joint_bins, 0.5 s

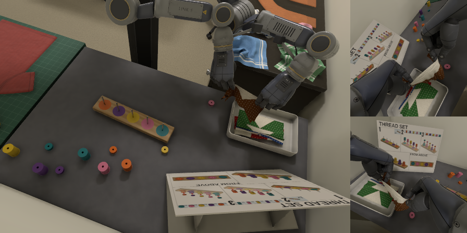R joints -48 52 -40 48 -7 -75 113, 431 311 157, 9 46 -89, 93 -36 -9, 0, tips 8 41 123, 18 47 124, 6 45 63, -10 43 56, -22 42 51. L joints 42 42 -12 63 41 -101 -73, 501 394 158, -11 2 -99, -64 77 8, 0, tips 8 -45 121, 19 -51 124, 7 -45 63, -10 -43 56, -22 -42 51. Torso joints 717. Base. Camera 865 17 740, -48 12 -87, 9 99 9

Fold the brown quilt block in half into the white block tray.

129 127 128 131 127 127 128 0 128 128 128 128 128 128 128 128 128 128 128 128 128 128 128 128 127 128 131 128 127 129 0 128 128 128 128 128 128 128 128 128 128 128 128 128 128 128 128 178 154 175
